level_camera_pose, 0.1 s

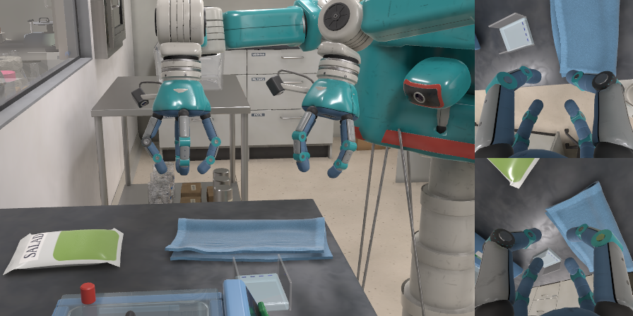R -84 262 822, 0 96 -27, 99 4 16, 44, tips 0 -29 123, 29 0 123, 0 29 123, -29 0 123. L 118 259 806, -21 93 -30, -59 12 80, 44, tips 0 29 123, 29 0 123, 0 -29 123, -29 0 123. Camera 396, 0 29 96, 100 1 0
R479566455500596473599504516044t500500500i500500500m500500500r500500500 L530565452479593470441512580044t500500500i500500500m500500500r500500500

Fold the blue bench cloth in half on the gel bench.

R482561465500598480599503517044 L534559458479595478441506580044i501500500
